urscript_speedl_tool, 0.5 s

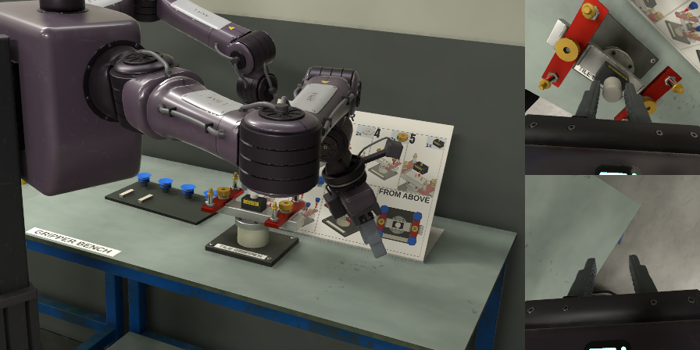R 201 531 1132, 42 91 8, 19 0 -98, 43. L 2 567 1482, 0 100 0, 99 0 12, 32. Base. Camera 714, 1 35 94, 100 -3 0

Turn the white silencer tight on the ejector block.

speedl(in_tool([0.000, 0.000, 0.000, 0.00, 0.00, 0.00]), a=5) # right
rq_move(155) # right
speedl(in_tool([0.000, 0.001, 0.000, 0.00, 0.00, -1.96]), a=5) # left
rq_move(181) # left
set_base([0.000, 0.000, 0.000])
